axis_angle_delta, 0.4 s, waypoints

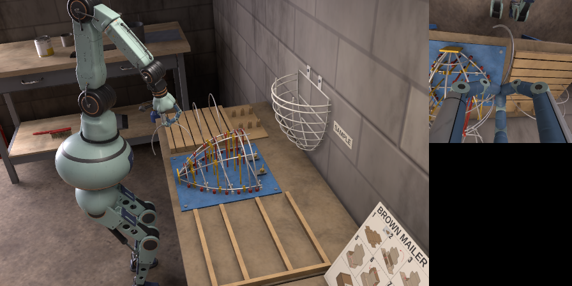R 255 -101 1001, 16 11 -98, 39 91 16, 1, tips 0 -9 132, 7 5 132, -7 5 133. Base. Camera 180 -1699 1871, 13 84 -53, 98 -20 -7

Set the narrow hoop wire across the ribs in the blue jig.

position: 2.6 -8.4 -0.2; rotation: 0.41 -0.19 -0.89 34.0; gripper: 0.0; thumb: 0.0 0.4 -0.2; index: -0.4 -0.4 -0.4; middle: 0.5 -0.4 -0.4
base: 0.0 -0.1 0.0
